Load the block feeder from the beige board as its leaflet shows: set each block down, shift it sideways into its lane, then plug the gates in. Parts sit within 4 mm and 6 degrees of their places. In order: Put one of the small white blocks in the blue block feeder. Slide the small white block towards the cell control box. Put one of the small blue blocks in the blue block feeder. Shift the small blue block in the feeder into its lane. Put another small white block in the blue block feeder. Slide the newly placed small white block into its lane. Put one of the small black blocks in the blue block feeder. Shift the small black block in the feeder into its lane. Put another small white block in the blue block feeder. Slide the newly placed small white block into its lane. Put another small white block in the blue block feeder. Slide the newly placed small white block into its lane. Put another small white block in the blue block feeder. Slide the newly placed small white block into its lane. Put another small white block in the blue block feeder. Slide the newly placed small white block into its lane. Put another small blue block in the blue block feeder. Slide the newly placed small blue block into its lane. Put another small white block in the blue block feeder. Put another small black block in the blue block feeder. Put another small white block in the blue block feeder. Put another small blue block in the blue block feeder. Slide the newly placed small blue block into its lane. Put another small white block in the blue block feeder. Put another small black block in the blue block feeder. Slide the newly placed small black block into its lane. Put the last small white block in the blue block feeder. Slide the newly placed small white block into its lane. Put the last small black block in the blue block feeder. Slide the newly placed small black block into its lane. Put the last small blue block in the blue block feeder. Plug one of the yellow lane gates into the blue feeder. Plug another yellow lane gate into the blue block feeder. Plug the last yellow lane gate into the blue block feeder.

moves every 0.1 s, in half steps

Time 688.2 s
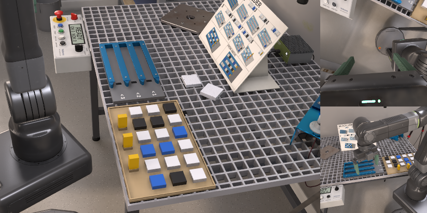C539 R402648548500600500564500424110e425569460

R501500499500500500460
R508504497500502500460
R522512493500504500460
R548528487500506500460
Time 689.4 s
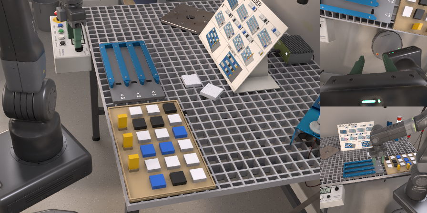C539 R441673536499600500548501413052e421569457

R595556473500514497500
R595556473500514497500
R595558473499514499500
R595558473499514499500
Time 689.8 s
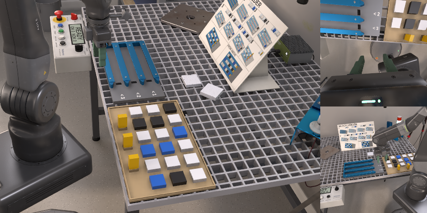C539 R464687529499600500538500407052e422569469

R595558473500512497500
R595556473500512497500
R594556472500512497500
R594560472500512497500
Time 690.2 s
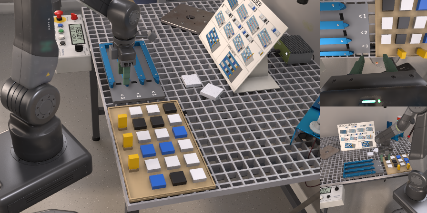C539 R484699523499600500529500404052e433571484

R592564473500510497500
R587566476499508499500
R581568477
R567558480501502499500
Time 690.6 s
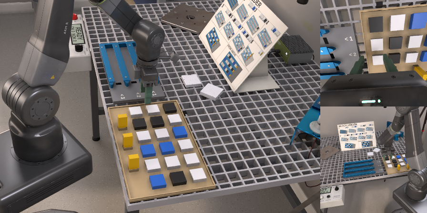C539 R502713518499600500524500403052e452577496

R548540487
R524522492
R508508497499500499500
hold
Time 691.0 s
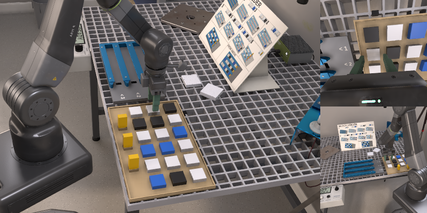C539 R507718516500600500524500403052e460581499

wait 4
R497498500
hold
hold
R499500499
R499512499
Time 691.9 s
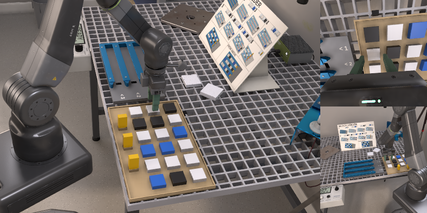C539 R506718517500600500524500403052e460581499

R499524499
R500528500
R500526500
R500518500
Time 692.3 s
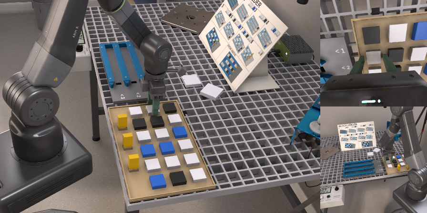C539 R507723517500600500524500403052e464584502

R499510499
R499504499
hold
hold
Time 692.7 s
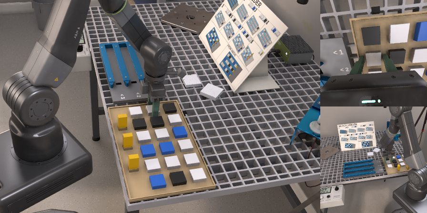C539 R507725517500600500524500403052e465585503

R499498499501500499460
R499498499501500499460
R499498499500500500460
hold
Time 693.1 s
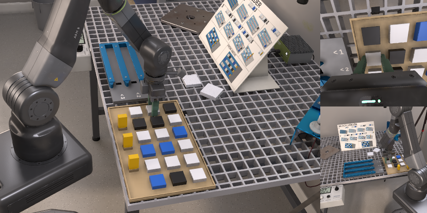C539 R507725516500600500524500403039e465585503

R499500499500500500490
R499500499500500500490
R499496499500500500490
R499484499
R499472504
R500468521
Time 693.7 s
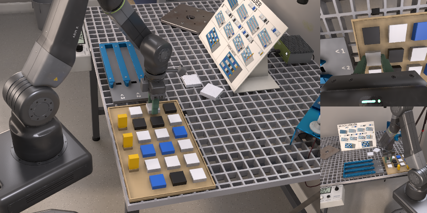C539 R507722517500600500524500403039e462583502

R501470544
R500482574
R500494595
R497504601
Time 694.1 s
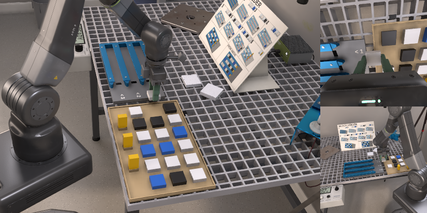C539 R507718529500600500524500403039e459584507

R494510592
R492512568
R491510543
R494504519
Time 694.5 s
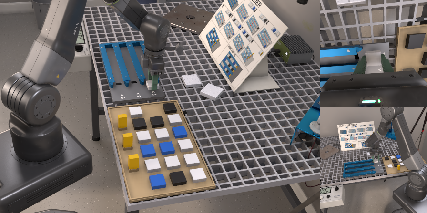C539 R506720546500600499524500403039e459588515

hold
hold
hold
hold
hold
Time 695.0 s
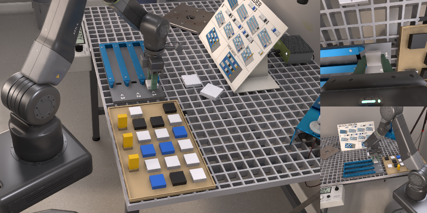C539 R506720548500600500524500403039e459588516

R499508499
R499514499
R499512499
R499506499500500500513
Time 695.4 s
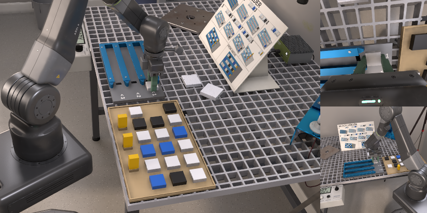C539 R506722548500600500524500403039e460589517

hold
R499500499
hold
hold
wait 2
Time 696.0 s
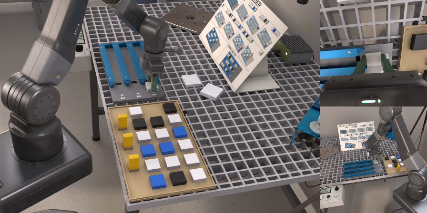C539 R506723548500600500524500403051e461589517

hold
R497500500
R496498510504500501500
R494496522510500501500
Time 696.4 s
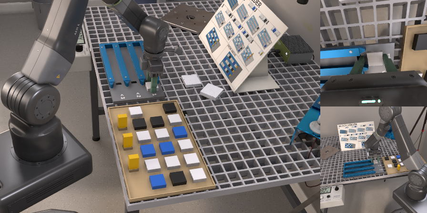C539 R505723550499600502524502403052e461590518

R489492542517500502500
R484490562524500506500
R481490574529500507500
R479490576530500509500
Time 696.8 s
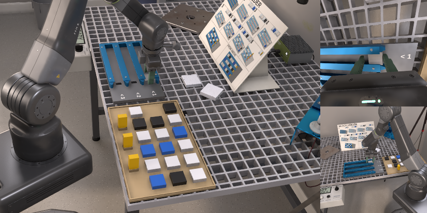C539 R503722561496598517523518404052e460590518

R480490566526500507500
R484490559520500505500
R482494570511500502500
R477496587506500503500
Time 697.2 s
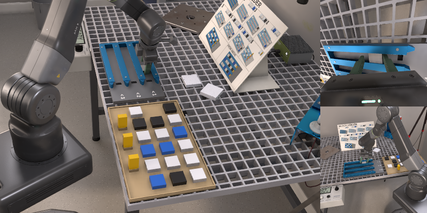C539 R498720579492595531522532408052e459591521

R475498596
R475498596
R473498597
R475498596
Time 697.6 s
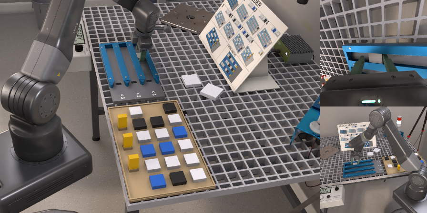C539 R493720598492595532522533408052e455597532

R476498589
R479498576
R485498552
R493498529
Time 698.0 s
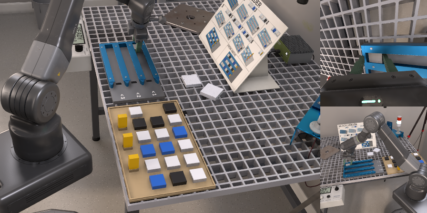C539 R489720615492595532522533408052e452603540

R498498511
hold
hold
R501486493499500499500
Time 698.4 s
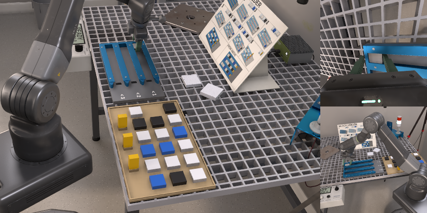C539 R489720616492595532522533408052e452604541

R502476483494500497500
R510470460491500498500
R518474435490500496500
R529482412490500496500
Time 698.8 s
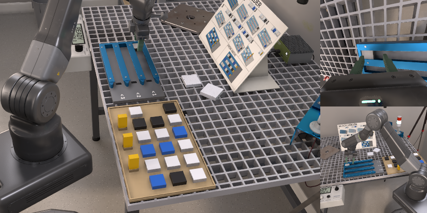C539 R492715606494597525523526406052e452599536

R532494399491500498500
R532500394493500499500
R532502394493500499500
R533502392493500499500
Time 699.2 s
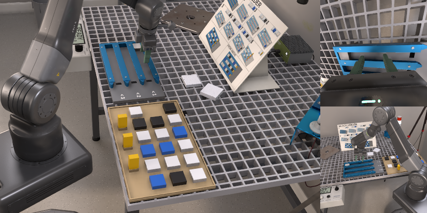C539 R499715584495598520523521405052e455592526

R533502392493500499500
R534502395493500499500
R534502395491500498500
R532502394491500498500
